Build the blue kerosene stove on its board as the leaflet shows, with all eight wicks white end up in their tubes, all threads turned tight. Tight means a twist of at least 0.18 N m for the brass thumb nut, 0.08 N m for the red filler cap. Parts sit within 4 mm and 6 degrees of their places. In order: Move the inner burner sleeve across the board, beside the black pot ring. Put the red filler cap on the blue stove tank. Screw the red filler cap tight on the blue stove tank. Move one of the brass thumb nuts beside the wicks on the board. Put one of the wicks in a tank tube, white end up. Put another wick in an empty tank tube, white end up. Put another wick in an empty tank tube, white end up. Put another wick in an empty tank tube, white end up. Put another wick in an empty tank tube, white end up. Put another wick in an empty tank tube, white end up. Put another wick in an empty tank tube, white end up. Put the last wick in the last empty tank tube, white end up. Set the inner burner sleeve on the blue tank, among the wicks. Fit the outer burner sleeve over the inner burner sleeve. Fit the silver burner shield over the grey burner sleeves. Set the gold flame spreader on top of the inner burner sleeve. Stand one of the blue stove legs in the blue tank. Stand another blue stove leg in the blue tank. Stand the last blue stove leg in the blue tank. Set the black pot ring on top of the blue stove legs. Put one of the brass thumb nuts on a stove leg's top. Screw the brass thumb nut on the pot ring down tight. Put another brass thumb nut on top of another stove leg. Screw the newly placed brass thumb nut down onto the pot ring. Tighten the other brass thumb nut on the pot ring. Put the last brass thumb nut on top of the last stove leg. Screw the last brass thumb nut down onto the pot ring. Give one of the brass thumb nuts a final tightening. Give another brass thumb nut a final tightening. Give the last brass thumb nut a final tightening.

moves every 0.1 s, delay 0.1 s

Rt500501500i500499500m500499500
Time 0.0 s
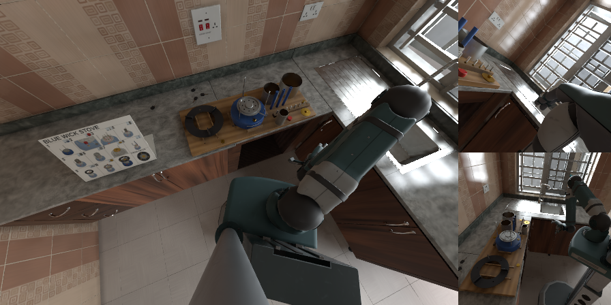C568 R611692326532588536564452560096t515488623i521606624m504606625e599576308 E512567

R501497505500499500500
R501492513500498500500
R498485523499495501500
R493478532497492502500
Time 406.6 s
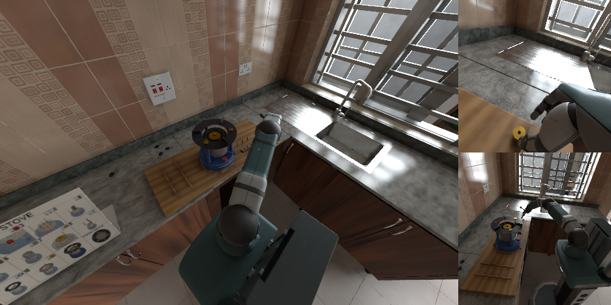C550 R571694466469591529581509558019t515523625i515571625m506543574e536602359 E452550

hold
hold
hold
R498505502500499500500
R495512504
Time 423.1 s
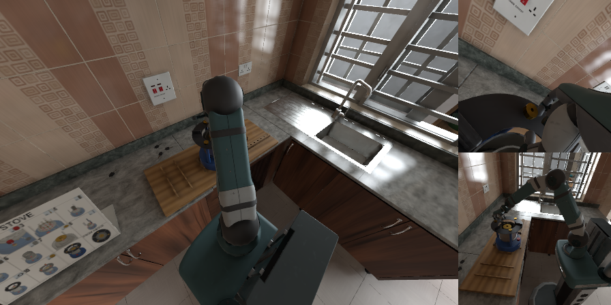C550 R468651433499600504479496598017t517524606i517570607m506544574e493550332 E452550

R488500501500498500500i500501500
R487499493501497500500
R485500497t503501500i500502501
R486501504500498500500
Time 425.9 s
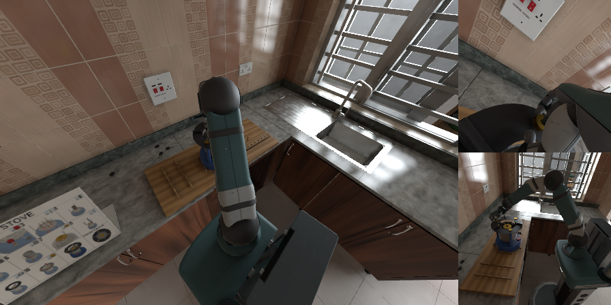C550 R464651431499600504476496597017t517525606i518572608m506544574e493550331 E452550

R513500494500502500500
R505500503i500494498
R498500513i500493498
R496500513i500495498
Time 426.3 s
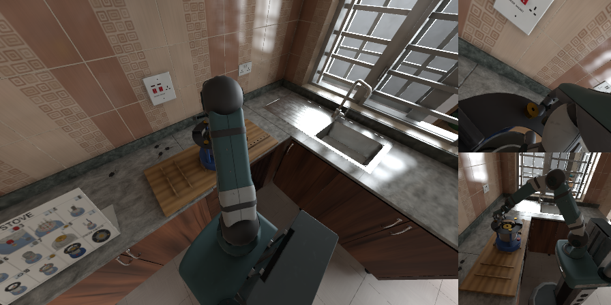C550 R468651432499600504479496598018t517524606i517571608m506544574e493550331 E452550

Ri500499500
Ri499502500
hold
R499500501
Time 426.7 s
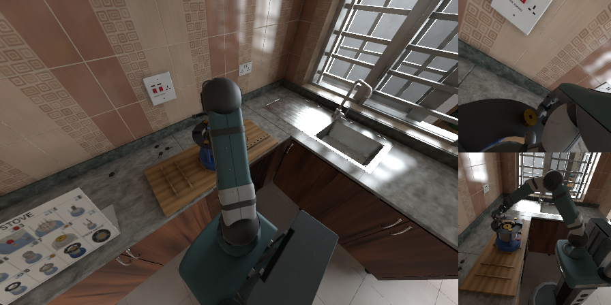C550 R467651435499600504479496598016t517524606i517568607m506544574e493552333 E452550

R499501508i500501500
R498500512
R495500505
R492500496500499500500
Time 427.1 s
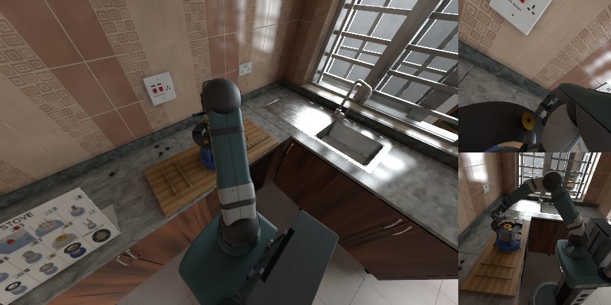C550 R467651438499600504479496598018t516524606i517570607m506544574e492553335 E452550

R488500494500498500500
R485500497500497500500t503501500
R485500503t503501500
R488501506500498500500
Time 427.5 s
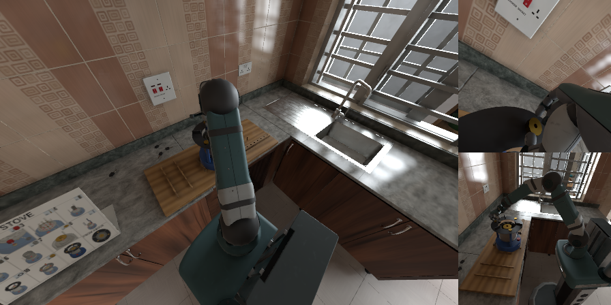C550 R463651436499600504476496597018t516523607i517570607m506544574e491553334 E452550

R497501491t501502499
R507500476500500500500
R511499482500501500500
R511499498500502500500t499500500
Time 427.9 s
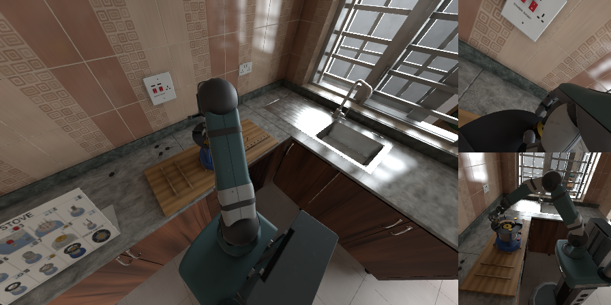C550 R461652432499600504475496597017t518524606i517570607m506544574e491551331 E452550

R513501506499503500500
R517501503499503500500i499496500
R516500496500503500500
R512500495
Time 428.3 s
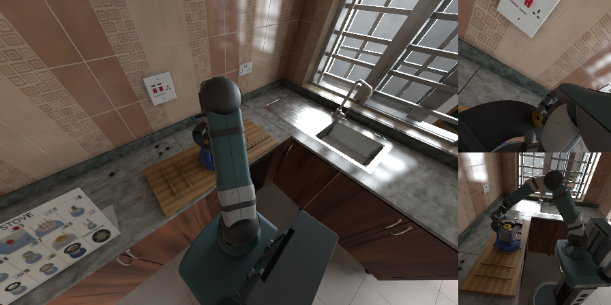C550 R466651432499600504478496597018t517525606i517572608m506544574e493550331 E452550

R503500510i501494499
R495500525i501494498
R489500518500499500500i500498499
R488501501500498500500i500501500
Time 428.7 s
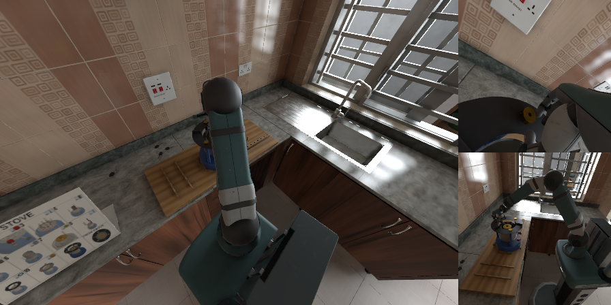C550 R468651436499600504479496598016t517524606i517568608m506544574e493552334 E452550

R487499493501497500500i500502500
R485500497i500502500
R486501504500498500500
R489501506t502501499
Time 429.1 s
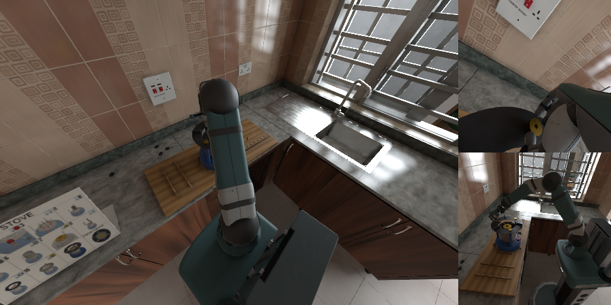C550 R462651436499600504476496597018t516523607i517569607m506544574e491553335 E452550

R498500491t501502499
R507500476
R511499482500501500500
R511499498500502500500t499500500
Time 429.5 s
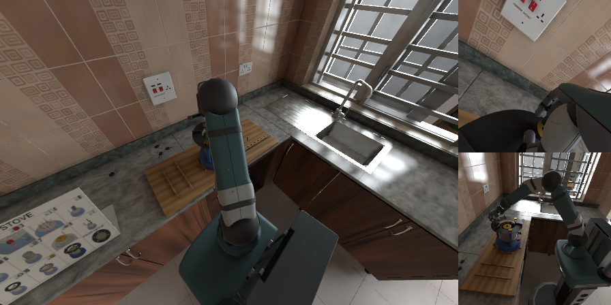C550 R461652432499600504475496597017t518525606i517569607m506544574e491551331 E452550

R513501506499503500500
R517500503i499497499
R517500496500502500500
R512500495500502500500i500495499
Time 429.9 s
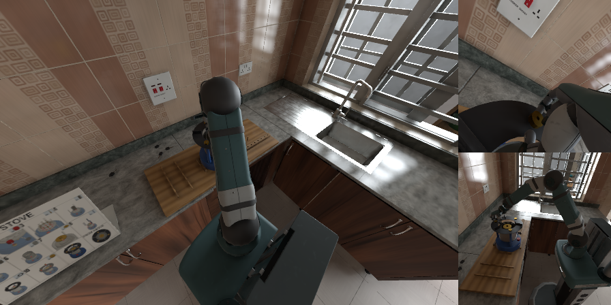C550 R466651432499600504478496597018t517525606i517572608m506544574e493550331 E452550

R502500510
R494500525i500494499
R490500518500499500500i500498499
R489500501500498500500i500501500
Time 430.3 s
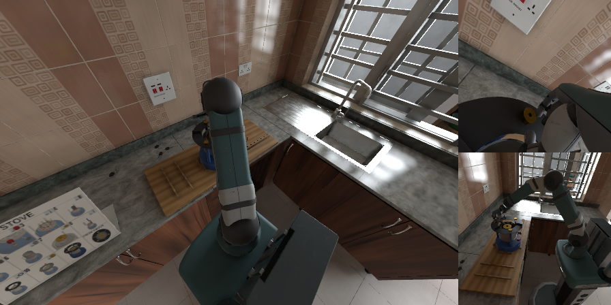C550 R467651436499600504479496598016t517525606i517568607m506544574e493552334 E452550

R487499493501497500500t501501500
R485500497
R486501504500498500500t503501500
R489500506i500501500
